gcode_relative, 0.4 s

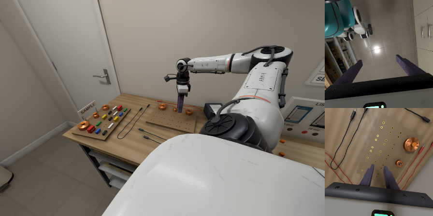R 252 -621 970, 0 0 -100, 41 -91 0, 36. L 270 330 1142, 0 0 -100, 0 100 0, 128. Base. Head -64 35. Camera 109 -79 1357, 36 -74 -57, -90 -44 0

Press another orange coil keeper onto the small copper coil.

T1 G91 G1 X-1.3 Y-0.7 Z0.1
T2 G91 G1 X0.7 Y-1.0 Z-0.1
M100 (base) -2.0 0.0 -11.1
